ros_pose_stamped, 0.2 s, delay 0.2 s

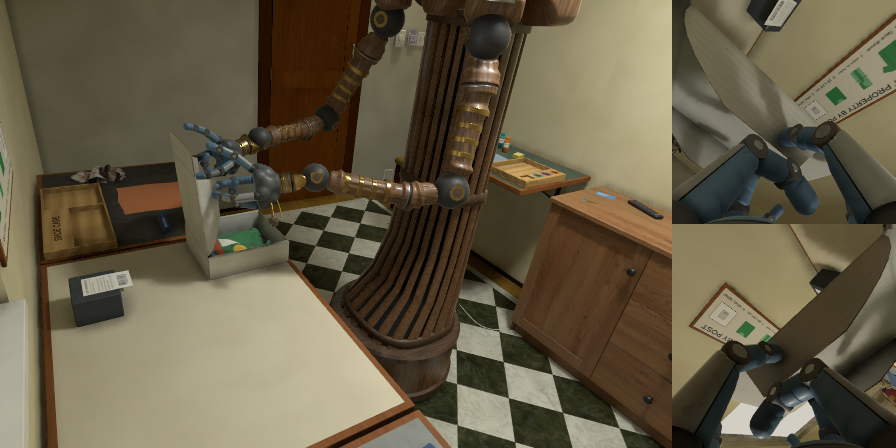R 847 -115 1026, 92 36 -17, -36 93 0, 40, tips 0 -16 179, -26 0 114, 0 44 185, -140 0 161. L 834 76 1026, 94 -30 -18, 31 95 0, 28, tips 0 5 174, -26 0 113, 0 -43 184, -139 0 161. Base. Camera 1174 1208 1568, -49 -74 -47, -86 51 9
right_pose: {position: {x: 0.8467, y: -0.1146, z: 1.0263}, orientation: {x: -0.142, y: 0.752, z: 0.119, w: 0.632}}
right_gripper: {position: 0.0396}
right_thumb: {thumb_x: 0.0000, thumb_y: -0.0156, thumb_z: 0.1792}
right_index: {index_x: -0.0257, index_y: 0.0000, index_z: 0.1137}
right_middle: {middle_x: -0.0003, middle_y: 0.0436, middle_z: 0.1845}
right_ring: {ring_x: -0.1397, ring_y: -0.0001, ring_z: 0.1607}
left_pose: {position: {x: 0.8342, y: 0.0758, z: 1.0264}, orientation: {x: 0.120, y: 0.757, z: -0.100, w: 0.634}}
left_gripper: {position: 0.0276}
left_thumb: {thumb_x: 0.0000, thumb_y: 0.0045, thumb_z: 0.1739}
left_index: {index_x: -0.0257, index_y: 0.0000, index_z: 0.1131}
left_middle: {middle_x: -0.0002, middle_y: -0.0426, middle_z: 0.1843}
left_ring: {ring_x: -0.1386, ring_y: 0.0000, ring_z: 0.1613}
base: {forward: 0.0000, left: 0.0000, turn_left: 0.000}

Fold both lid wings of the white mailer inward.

right_pose: {position: {x: 0.8468, y: -0.1133, z: 1.0259}, orientation: {x: -0.142, y: 0.752, z: 0.120, w: 0.632}}
right_gripper: {position: 0.0241}
right_thumb: {thumb_x: 0.0000, thumb_y: 0.0031, thumb_z: 0.1728}
right_index: {index_x: -0.0251, index_y: 0.0000, index_z: 0.1140}
right_middle: {middle_x: -0.0003, middle_y: 0.0437, middle_z: 0.1845}
right_ring: {ring_x: -0.1392, ring_y: -0.0001, ring_z: 0.1605}
left_pose: {position: {x: 0.8340, y: 0.0741, z: 1.0266}, orientation: {x: 0.121, y: 0.757, z: -0.102, w: 0.634}}
left_gripper: {position: 0.0190}
left_thumb: {thumb_x: 0.0000, thumb_y: -0.0019, thumb_z: 0.1733}
left_index: {index_x: -0.0256, index_y: 0.0000, index_z: 0.1131}
left_middle: {middle_x: -0.0002, middle_y: -0.0422, middle_z: 0.1851}
left_ring: {ring_x: -0.1397, ring_y: 0.0000, ring_z: 0.1604}
base: {forward: 0.0000, left: -0.0001, turn_left: 0.000}
